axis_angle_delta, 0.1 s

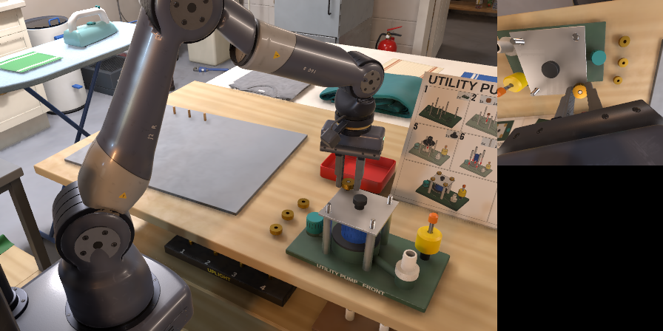R 458 -271 135, 0 0 -100, -18 98 0, 24. Base. Camera -275 -528 651, 70 47 -53, 54 -84 -4

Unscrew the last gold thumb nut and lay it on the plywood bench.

position: 0.0 0.0 -0.1; rotation: -0.02 0.01 1.00 29.1; gripper: 0.0
